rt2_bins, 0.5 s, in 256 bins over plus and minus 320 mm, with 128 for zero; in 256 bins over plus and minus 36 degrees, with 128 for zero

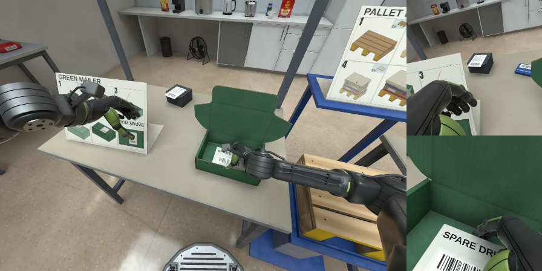R 465 -109 19, 17 33 -93, 95 -31 6, 89, tips 16 -6 124, 24 98 125, 6 98 126, -11 43 56, -22 42 51. L 438 220 236, 15 -37 -92, -99 -13 -11, 70, tips 15 -4 124, 21 -89 125, 3 -89 126, -12 -90 121, -27 -88 109. Base. Head 1 47. Camera 101 2 549, 68 1 -73, 1 -100 0

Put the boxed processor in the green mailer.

0 127 127 147 128 128 128 1 127 126 128 128 130 128 128 130 128 128 127 130 128 127 131 128 128 128 128 128 128 69 128 128 128 128 128 128 128 128 128 128 128 128 128 128 128 128 128 128 128 128
